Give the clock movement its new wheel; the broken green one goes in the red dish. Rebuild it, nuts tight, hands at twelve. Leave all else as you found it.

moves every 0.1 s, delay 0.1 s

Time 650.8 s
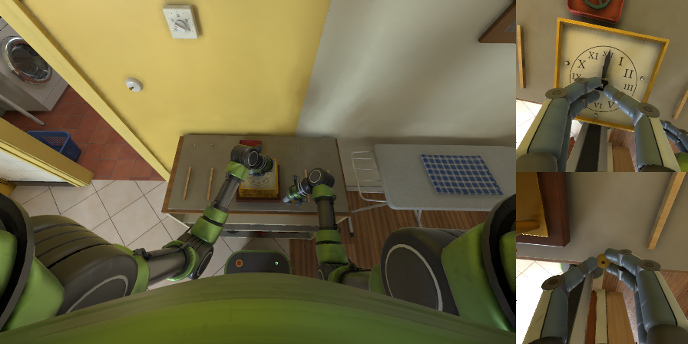C563 R545723325500600499598500518010t500486645i512513647m488512647e559654243 L505698351491597521599508509004t500511645i512490646m488490647e455653261 E500563

L498501498500503500500
L498501498500497500500
L499502498500499500500
L500501498500504500500
L500501498500504500500
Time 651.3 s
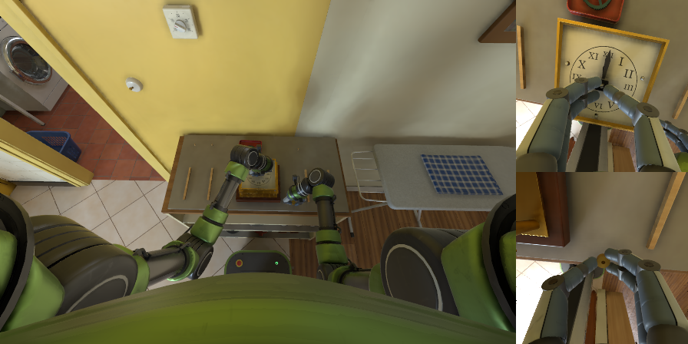C563 R545723325500600499598500518010t500486645i512513647m488512647e558654243 L504698351491597522599507508003t500511645i512490647m488490647e455653260 E500563

L499502499499500500500
hold
hold
hold
hold
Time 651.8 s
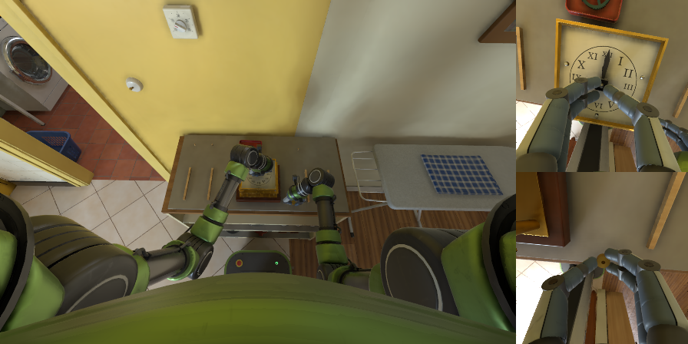C563 R545723325500600499598500518010t500486645i512513647m488512647e559654243 L505698351491597521599507507003t500511645i512490647m488490647e455653261 E500563

R499482499 L496491498t500509500i500490501m500492500
R497463501 L491482496499499500500t500520500i500479500m500484500
R489444507500497500500 L477478493498498499500t500528499i500472499m500477499
R478436513500494500500 L460480488496497498500t500521499i500479499m500478499
R462441524500488500500 L443484484494496497500t500511500i500489500
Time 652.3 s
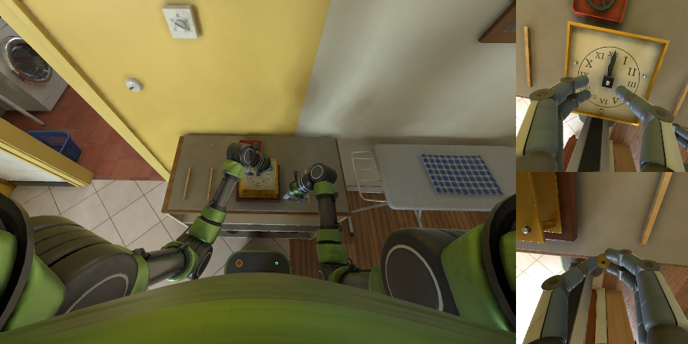C563 R543711326500600499598500519010t500486645i512513647m488512647e558654242 L501693350492598520599507508045t500533645i512469647m488473647e454653260 E500563

R448452533500482500500 L431486482492496497500m500493500
R438464541500479500500 L425487480491495497500i500499500
R433472544500477500500 L423488479491495496500
R432477545500478500500 L423488479491495496500
R434481543500480500500 L425488479492496496500
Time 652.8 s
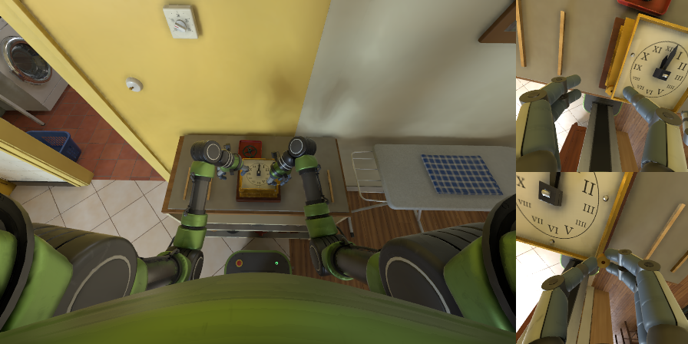C563 R520694342501600500589499546010t500486645i512512647m488512647e554652267 L471687342497600508599502514060t500539646i512462647m488462646e449654252 E500563

R444489535500483501500 L435489481493496497500
R458496526500486501500 L448491484494497498500
R475501515500490501500 L467494489496498499500
R488501507
hold
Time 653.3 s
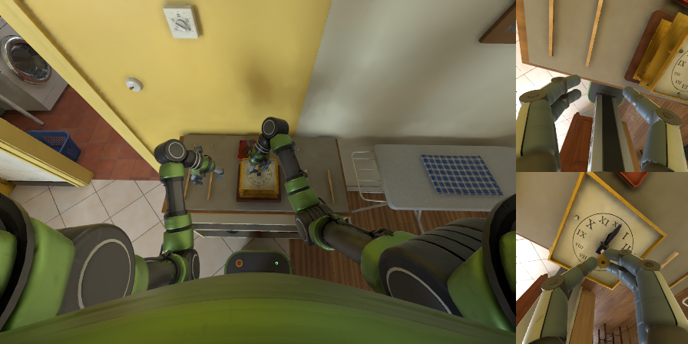C563 R504692352501600499579500561010t500486645i512512647m488512647e547646282 L452684336500600501598499518060t500539646i512462647m488462646e448654251 E500563

hold
L500499499
hold
hold
hold
hold
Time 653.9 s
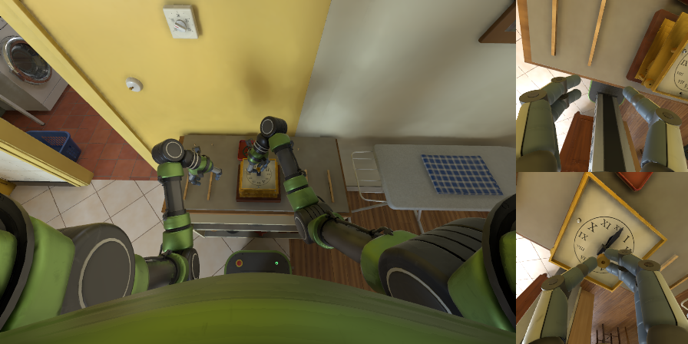C563 R503692352500600499579500562010t500486645i512512647m488512647e546646283 L451684336500600500598500518060t500539646i512462647m488462646e448654251 E500563

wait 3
R501500499
hold
hold
R502503498500498500500t500509496i500494498m500494498
R503506498501497500500i500493498
R503510498
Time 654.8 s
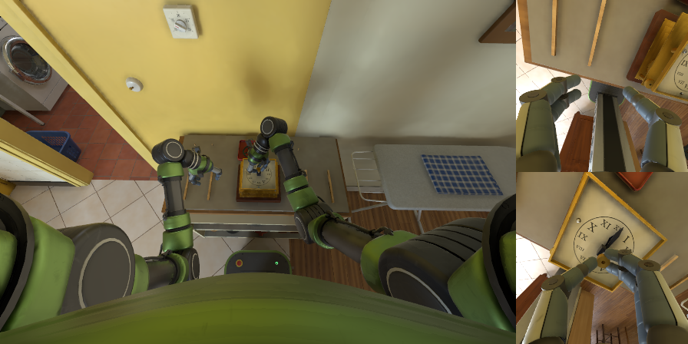C563 R504693352500600499578500562009t500486645i512513647m488512647e546646282 L451684336500600500598500518060t500539646i512462647m488462646e448654251 E500563

R502511498501502500500i500492497m500493497
R501508499500521500500
R501504499500543500500
R501501500500561500500i500493497m500494498
R502500500501569500500
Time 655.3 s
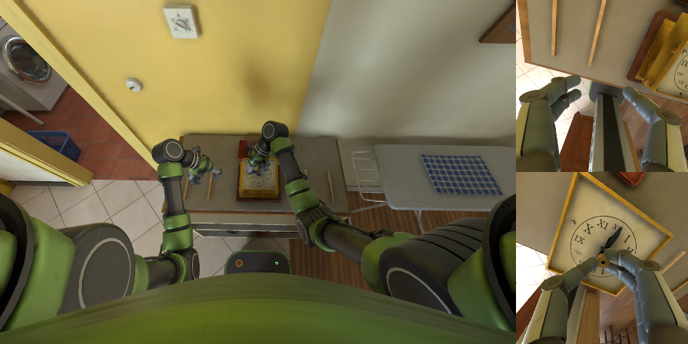C563 R504696352501600500591499542008t500486645i512511646m488511646e549649277 L451684336500600500598500518060t500539646i512462647m488462646e448654251 E500563

R502500500501572501500
R502500499501573501500
R501500499501574501500
R501500500501570501500
R501499500502551501500i500496499m500496499
